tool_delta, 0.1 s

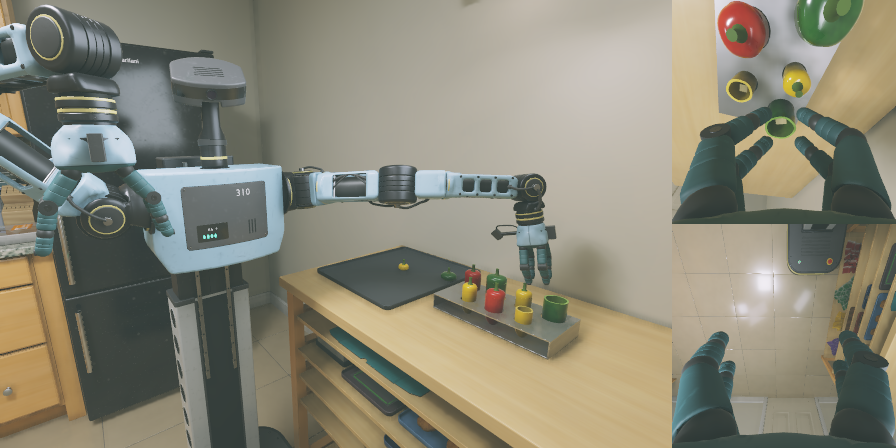R -295 111 435, 0 100 0, 80 0 60, 112, tips 19 -66 131, 19 66 131, -19 66 131, -19 -66 131. L 493 330 803, 18 97 -14, 59 0 80, 24, tips 18 21 131, 19 -20 131, -19 -20 131, -19 20 131. Base. Camera 1330, 0 23 97, 100 1 0

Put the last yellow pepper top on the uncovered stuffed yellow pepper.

R500499500 L549520477501503500495t500499500i500504499m500504499r500495499 B500500500
